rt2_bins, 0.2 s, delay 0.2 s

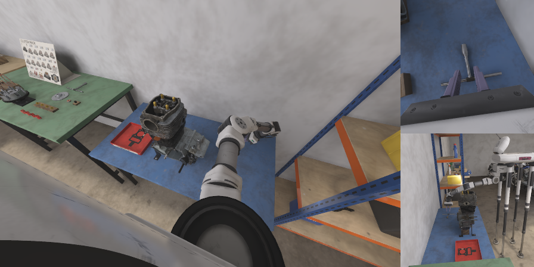R 863 -35 68, 8 58 -81, 99 -11 2, 30. Base. Head 21 50. Camera 242 28 790, 60 23 -77, 36 -93 0

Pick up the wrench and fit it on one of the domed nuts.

0 128 133 112 127 130 110 185 128 128 128 128 128
